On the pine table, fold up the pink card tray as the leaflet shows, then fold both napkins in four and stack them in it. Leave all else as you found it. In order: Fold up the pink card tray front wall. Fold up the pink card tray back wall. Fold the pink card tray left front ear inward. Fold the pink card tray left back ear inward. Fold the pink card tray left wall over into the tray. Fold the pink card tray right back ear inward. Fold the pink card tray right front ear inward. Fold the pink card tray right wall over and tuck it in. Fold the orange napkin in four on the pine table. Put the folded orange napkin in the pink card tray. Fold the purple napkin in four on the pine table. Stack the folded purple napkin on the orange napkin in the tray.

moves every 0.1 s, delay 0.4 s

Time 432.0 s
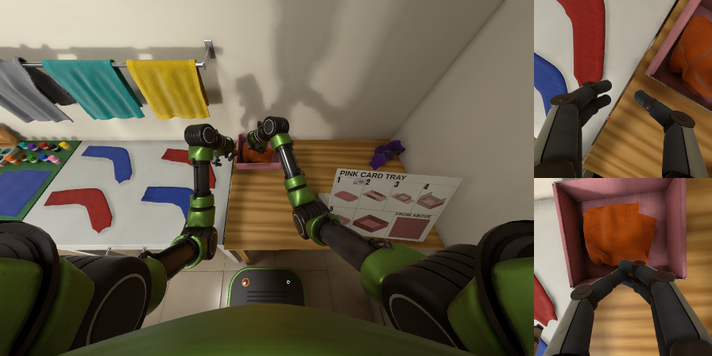C557 R493662394499594534600501499000t500499644i512503646m488503645e538640297 L452659376482596520591509542032t500525645i512476647m488476647e445649284 E500557

R542490480498500496500
R537492482498500496500t500500499i500499500
R532495485
R521496490
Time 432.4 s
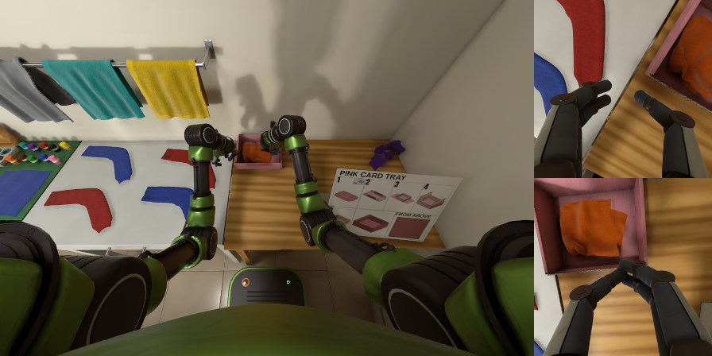C557 R508657387504594533600496500000t500497644i512504646m488504646e543643293 L452659376481596520591509542032t500525645i512476647m488476647e445649284 E500557

R512498494
hold
hold
hold
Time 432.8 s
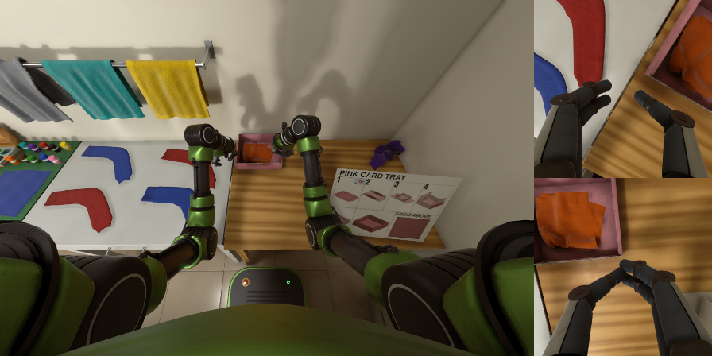C557 R520654381508595531600492500000t500496643i512504646m488504646e547645291 L452659376481596520591509542032t500525645i512476647m488476647e445649284 E500557

R496501505501500498500
R492502512502500497500
R487504519504500496500
R485506524505499495500
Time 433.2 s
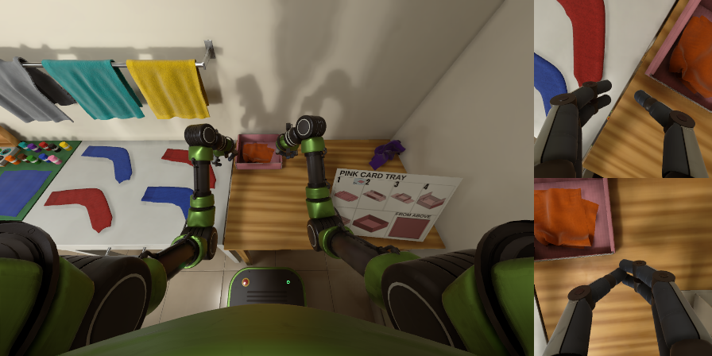C557 R522654380508595531600492500000t500496643i512504646m488504646e547645291 L452659376481596520591509542032t500525645i512476647m488476647e445649284 E500557

R483508527506499494500
R483511529506499494500
R482513531507499494500
R483514532508499493500
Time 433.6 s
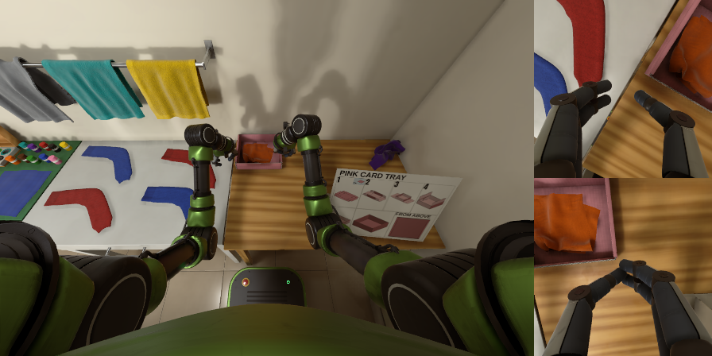C557 R519655386512593534599488500000t500496643i512504646m488504646e545644293 L452659376481596520591509542032t500525645i512476647m488476647e445649284 E500557

R485516533508498493500m500500499
R487518534508498493500
R489521536507498493500
R490523537507498493500m500499500
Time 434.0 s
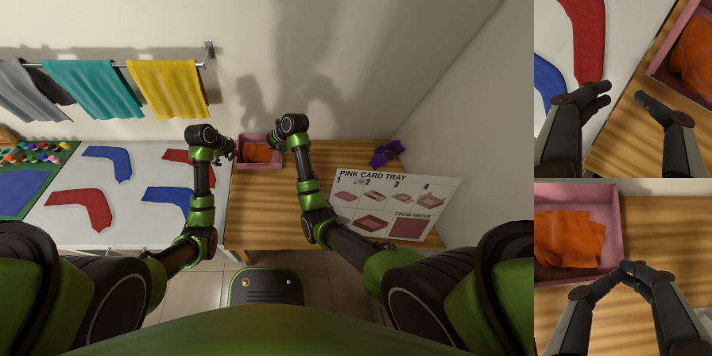C557 R513659396518590540598481499000t500496643i512504646m488504646e541641297 L452659376481596520591509542032t500525645i512476647m488476647e445649284 E500557

R491525535507498493500
R492527533507498493500
R494528528506498493500
R495529522505498494500
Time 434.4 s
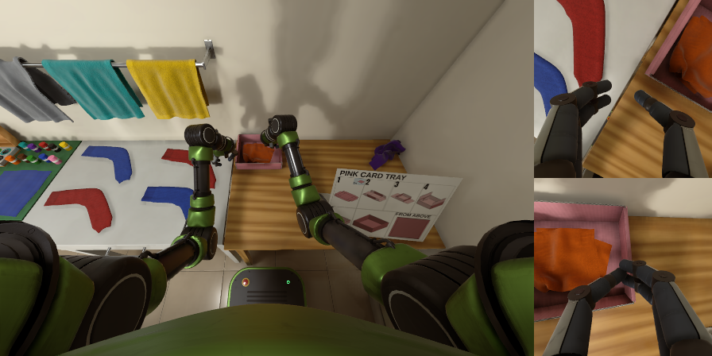C557 R510665406523586546597474500000t500496643i512504646m488504645e539638300 L452659376481596520591509542032t500525645i512476647m488476647e445649284 E500557

R497529516504498496500
R498529511503499497500
R500527508503499498500
R500525505
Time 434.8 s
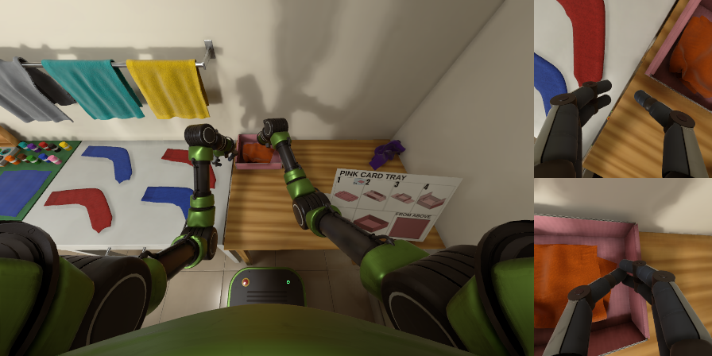C557 R508673417529580552594466499000t500496643i512504646m488504646e535633305 L452659376481596520591509542032t500525645i512476647m488476647e445649284 E500557

R500518502
R500512500
R500507499
R501505499
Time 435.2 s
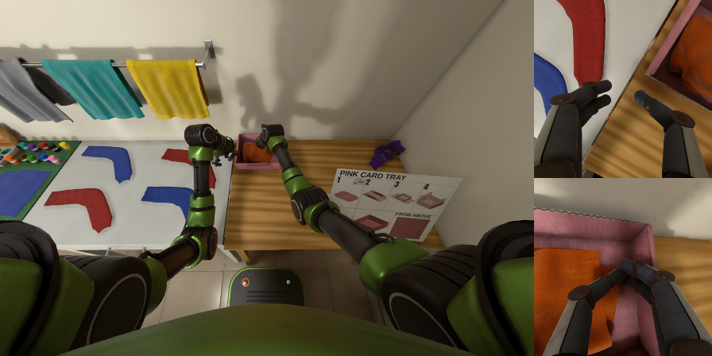C557 R507684421531577555593463499000t500496643i512504646m488504646e534630308 L452659376481596520591509542032t500525645i512476647m488476647e445649284 E500557

R501504499
R500503500
R499502502
R498501504
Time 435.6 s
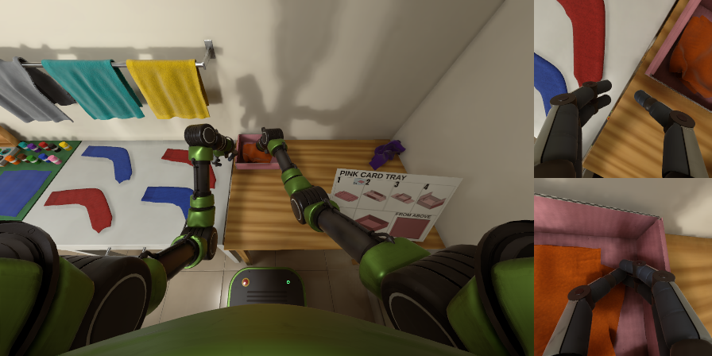C557 R507687421531577556593463500000t500496643i512504646m488504646e533630308 L452659376481596520591509542032t500525645i512476647m488476647e445649284 E500557

R497500505
R496499506t500508497i500494497m500494498
R495499507t500515492i500488493m500489494
R496499507t500518490i500485492m500486493
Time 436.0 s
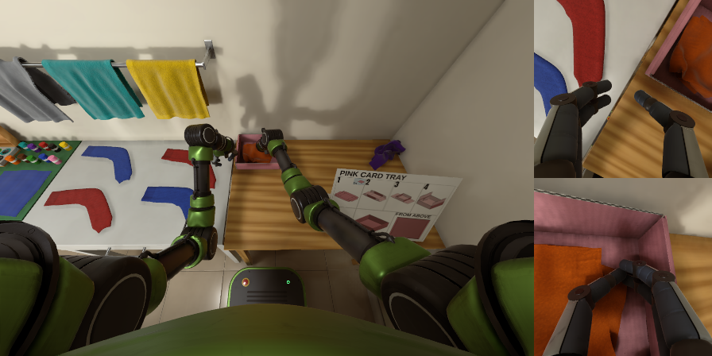C557 R506688422531577556593463499000t500496643i512504646m488504646e533629309 L452659376481596520591509542032t500525645i512476647m488476647e445649284 E500557

R496499507
R496499507
R496499507t500515492
R495499508
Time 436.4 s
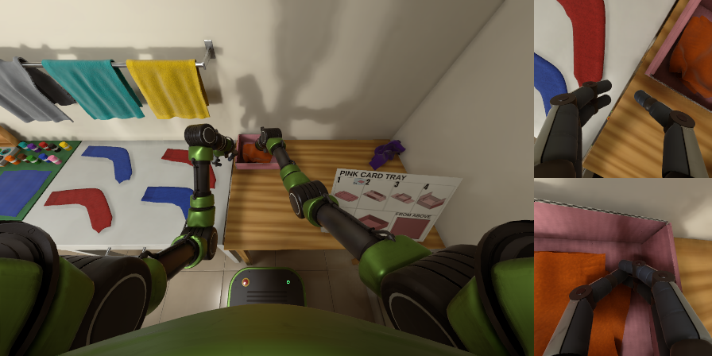C557 R505689425531577556593463499000t500499642i512502645m488503645e532625312 L452659376481596520591509542032t500525645i512476647m488476647e445649284 E500557

R495499507t500514492i500487493
R496499507t500508495i500491496m500492496
R497499504t500502499i500496499m500497499
Rt500496502i500501501m500502501
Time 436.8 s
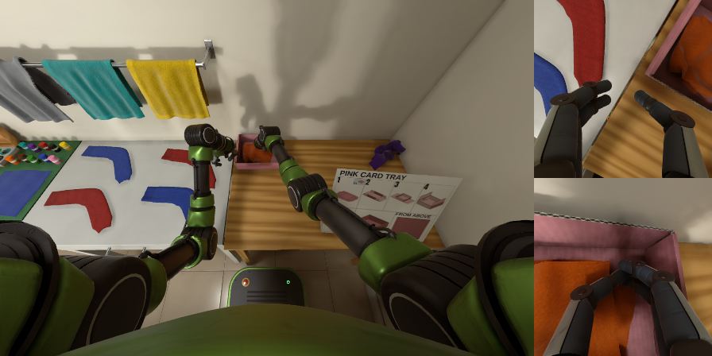C557 R504689427531577556593463499000t500500642i512502645m488503645e530621316 L452659376481596520591509542032t500525645i512476647m488476647e445649284 E500557

Rt500497501i500501500
hold
hold
Rm500501500
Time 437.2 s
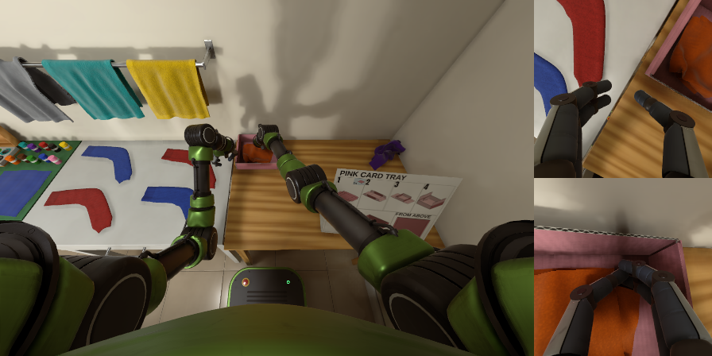C557 R502689430531577556593463499000t500498643i512503646m488504646e529615320 L452659376481596520591509542032t500525645i512476647m488476647e445649284 E500557

hold
Rt500499500
R502495497
R504492494t500498500
R506492490i500501500
R507494486
R508497484
R508498484
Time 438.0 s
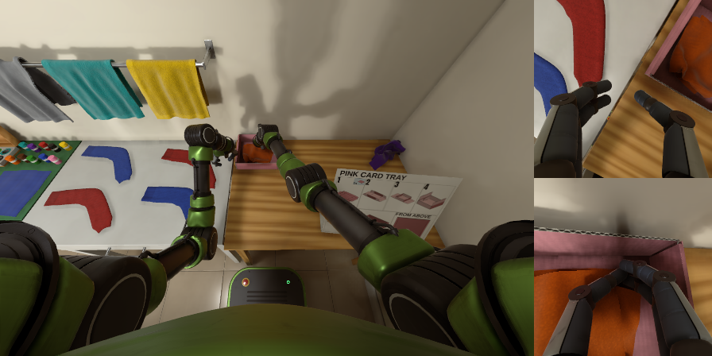C557 R502688430531577556593463500000t500497643i512504646m488505646e529617319 L452659376481596520591509542032t500525645i512476647m488476647e445649284 E500557

R509499484
R508499485
R506500489
R504502493
